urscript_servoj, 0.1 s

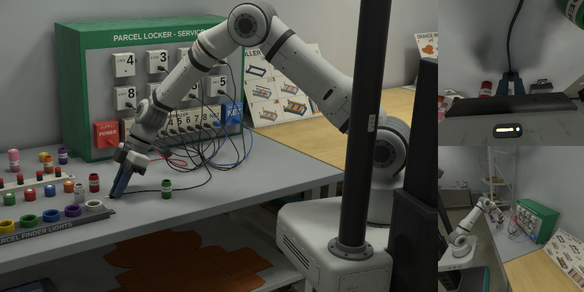R joints -48 47 91 45 33 -91, 436 540 15, -10 46 -88, -98 -22 0, 11. Torso joints 448. Base. Camera -940 721 618, 90 -30 -33, -31 -95 2
servoj([-0.8321, 0.8204, 1.5928, 0.7792, 0.5763, -1.5915])
rq_move(230)
set_torso([0.448])
set_base([0.000, 0.000, 0.0000])

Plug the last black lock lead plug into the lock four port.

servoj([-0.8278, 0.7908, 1.5982, 0.7545, 0.5914, -1.5578])
rq_move(255)
